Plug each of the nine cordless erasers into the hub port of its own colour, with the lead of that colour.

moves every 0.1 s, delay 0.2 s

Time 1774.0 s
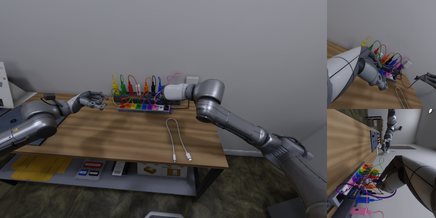C543 R508588373482557580402484489000t516538634i517561635m507549568r489546560e609600299 L432590358593534515516500401015t516471622i518427623m507453581r489456571e348577247 E504542

R524505547502510493500t498518494i503484494e493492511
R519506548502510493500t498520493i503482493
R512506545502509495500t498522492i502480492
R507504540502507496500t498523490i503478490
R504504535501504498500t498523491
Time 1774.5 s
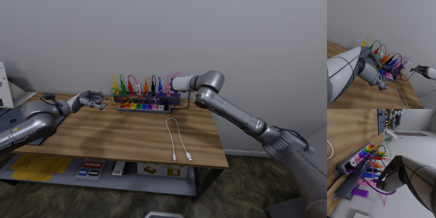C543 R518591395500556583400495504000t517539634i517561635m507549568r489546560e606596304 L432590358593534515516500401015t516471622i518427623m507453581r489456571e348577247 E504542

R501503532t498523491
R500503529t502523491
R500503526t502523491
R499502522t502523491
R499502516t502523491
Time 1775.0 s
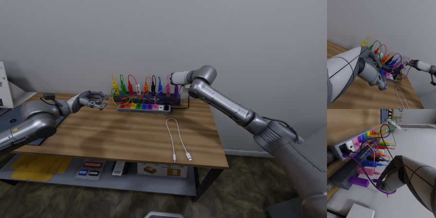C543 R519593411504556583400496507000t517539634i517561635m507549568r489546560e600592310 L432590358593535515516500401015t516471622i518427623m507453581r489456571e348577247 E504542

R499500509t502523491
Rt502516494i503485494
Rt501511497i502490497
Rt501511497
Rt501511497
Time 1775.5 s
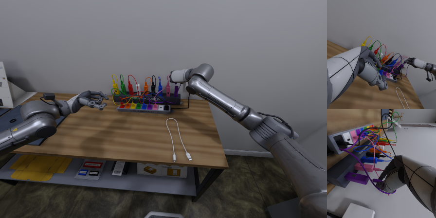C543 R519594416504556583400496507000t517539634i518561635m507549568r489546560e597590312 L432590358593534515516500401015t516471622i518427623m507453581r489456571e348577247 E504542

R501499499499500500500t501511496
R504500500494500500500t501512496
R506501502490500500500
R505501501492500501500t501513496i501488495
R503502500t501511497i501489496
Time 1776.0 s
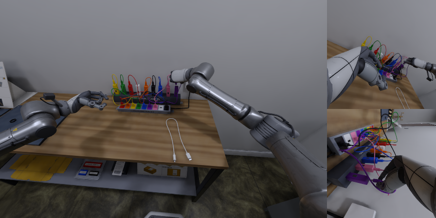C543 R520595417504563578400497508000t517539634i518562636m507549568r489546560e597587313 L432590358593534515516500401015t516471622i518427623m507453581r489456571e348577247 E504542

R502502498499500500500t501511497
R501501499t501512497
R501501499t501512497
R501502499
R501504499
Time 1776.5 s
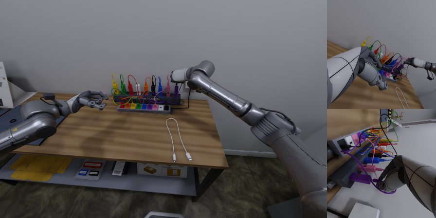C543 R520596417504564577400497508000t517539635i517562636m507549568r489546560e597586314 L432590358593534515516500401015t516471622i518427623m507453581r489456571e348577247 E504542

R501504499
R501504499t501514495i502486495
R501504499t502516494i503484494 L501499499
Rt502518493i503482493
Rt502520492i504480492
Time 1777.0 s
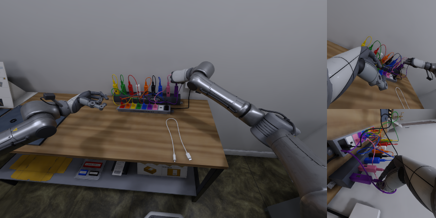C543 R520597417504564577400497508000t517539634i517562635m507549568r489546560e597587314 L432590358593534515516500401015t516471622i518427623m507453581r489456571e348577247 E504542

Rt502523491i504477490
R502500499t503523491
R502497498500500500500t502523491
Rt502522491
Rt502519493i499480492
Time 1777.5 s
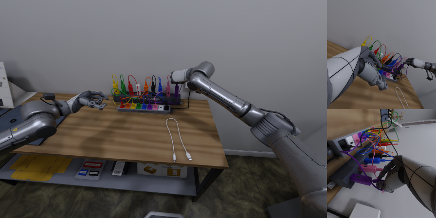C543 R520597417504564577400497508000t517541634i522562636m507549568r489546560e598586313 L433590358593534515516500401015t516471622i518427623m507453581r489456571e348577247 E504542

R501500498t501512496i497486495
R501501498t501512496
R501503499t501513496
R501505499t501511497i501488496
Rt501512496i502487495
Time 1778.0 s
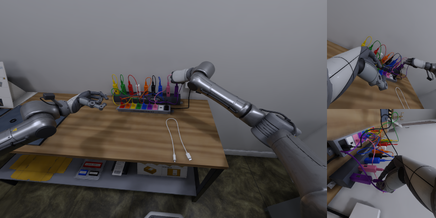C543 R520597416504564577400497507000t517539634i517562636m507549568r489546560e598587313 L432590358593534515516500401015t516471622i518427623m507453581r489456571e348577247 E504542

Rt501515495i502485494
Rt502517494i503483493
Rt502519493i503481493
R501503500t503525490i505476489r500500501
R501504501t504531486i506469485
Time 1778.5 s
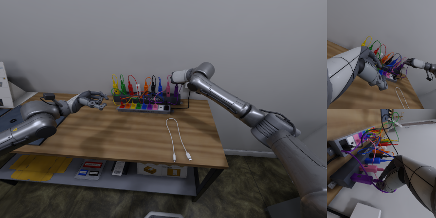C543 R520597416504564577400497507000t517540634i517562636m507549568r489546560e598587313 L432590358593534515516500401015t516471622i518427623m507453581r489456571e348577247 E504542

R502506502t504532485i507468484
R502507502t504532485
R502509501t504532485
R501510500t504531486
R502511501t504531486
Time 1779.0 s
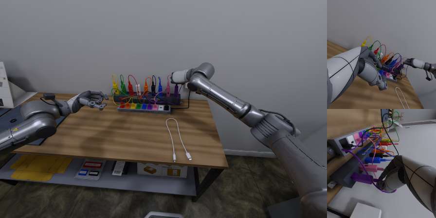C543 R521598417504563577400497507000t517541634i517561635m507549568r489546561e598587313 L432590358593534515516500401015t516471622i518427623m507453581r489456571e348577247 E504542

R502513501t504531486
R502514501t504531485
Rt504531485
Rt504532486
R501507500t504531486
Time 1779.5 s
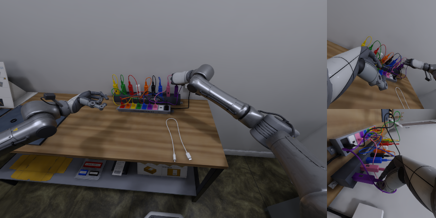C543 R521600418503563578400496507000t517541634i517561635m507549568r489547561e597588313 L433590358593534515516500401015t516471622i518427623m507453581r489456571e348577248 E504542

R501505500t504531486
Rt504532485
Rt504532485
Rt504532486
Rt504532486
R501505499t503531486i506469484
R501503499t502522491i504478490m500500502r500499502
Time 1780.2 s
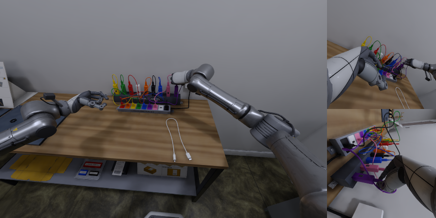C543 R521599417504563577400497507000t517540634i517561635m507549568r489546561e597588313 L432590358593534515516500401015t516471622i518427623m507453581r489456571e348577247 E504542

R500500498t500504497i501496497m500499504r500499506
R500500498t498491500i498508500m500499510r500497510
R500499497t498489500i496510500m500500508
R501496495t498489501i497510501m500500502
R501493493t499495500i499504500m500500502
R501489487t500499500m500499503
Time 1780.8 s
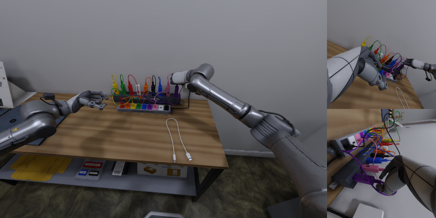C543 R521599416504564577400497508015t515529634i516572636m507548576r489543571e598588312 L432590358593534515516500401015t516471622i518427623m507453581r489456571e348577247 E504542

R501484482498500500500t500501500i500499500
R501479476492500500500
R501475474486500501500
R502475474482500501500
R502477477482500501500
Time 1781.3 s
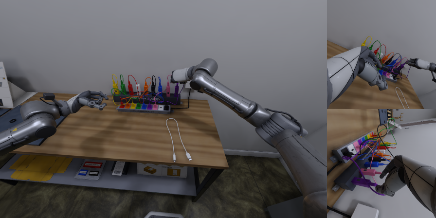C543 R521590405503573568400497508014t515529634i516572636m507547580r489543571e602583313 L432590358593534515516500401015t516471622i518427623m507453581r489456571e348576247 E504542

R503480481484500501500
R503484484487500501500
R503487487490500500500
R503490490493500500500
hold
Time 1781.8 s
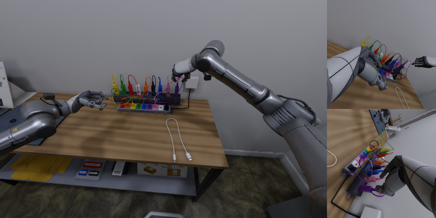C543 R522583397503586551400498509014t515529634i516572636m507547580r489543571e603572315 L432590358593534515516500401015t516471622i518427623m507453581r489456571e348577247 E504542

R502498497498500501500
R501499499
R501499499500500500500
R502499497 L502499498t501498500i500501500
R510500490502498500500 L510502497500504503500t501495500i500505500
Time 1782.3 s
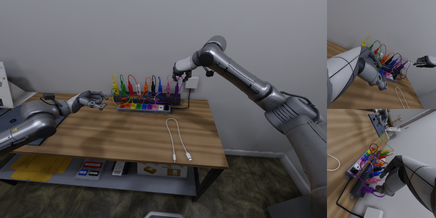C543 R522582396503588548400498509014t515529634i516572636m507547580r489543571e603570316 L432590358593534515516500401015t516471622i518427623m507453581r489456571e348577247 E504542

R520500481504496500500 L520505497500508506500
R530502470507493501500 L529506497500512509500t500499500i500501500
R535504462509490501500 L533508496500514511500t501495499i501504499m500500498r500500499
R535507457509489500500 L533508496500515513500t500499500i500501500m500500499r500501500
R533509456510489500500 L531507497500516513500t500495499i500505499m500500499r500500499
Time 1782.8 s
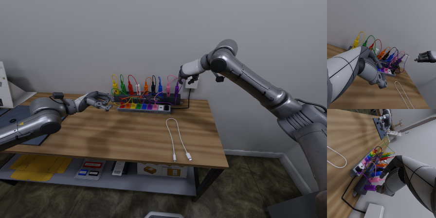C543 R534583383496582557400497497014t515529634i516572636m507547580r489543571e617575305 L444594356589546499498500400006t517465622i519432623m507453579r489456571e348569256 E504542

R530511455510489500500e538517453 L529507498501516513500t500501500i500500501m500500501r500500501
R529513454509490501500 L528507499502516512500
R527514453508490501500 L528508499503516512500
R525515454507491500500 L527507500504516512500
R521513459506493500500 L525507500504516512500
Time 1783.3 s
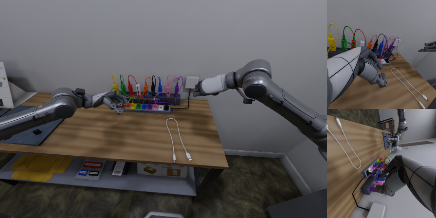C543 R548588361485571569402499480014t515529634i516572636m507547580r489543571e637582281 L458599355573564477470500405006t517465622i519433624m507453580r489457572e353571274 E504542

R515511467504495500500 L524507501505516511500
R511508476503496500500 L524507501506516511500
R507506483 L523507501506516511500
R504503490 L522507502507516510500
L522507501507516510500
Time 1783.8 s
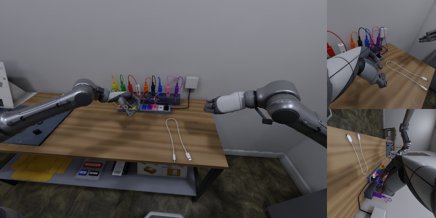C543 R553593349480567572404500473014t515529634i516572636m507547580r489543571e646582262 L468604355553578466447500415006t517465622i519433624m507453580r489457572e363575291 E504542

L522507501508515509500
L521507501508515509500
L520508502509516508500
L521507501509516508500
L520508502510516507500
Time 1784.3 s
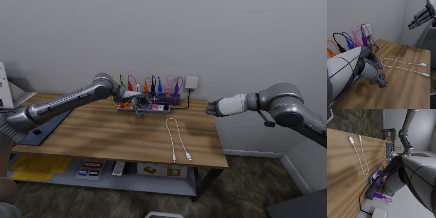C543 R554593348480567572404500473014t515529634i516572636m507547580r489543571e646582261 L478608356529589466425500434006t517465622i519433624m507453580r489457572e374576304 E504542

L519508502510516507500
L519508502511515506500
L519508502511515505500
L518508502511516505500
L517509503511516504500
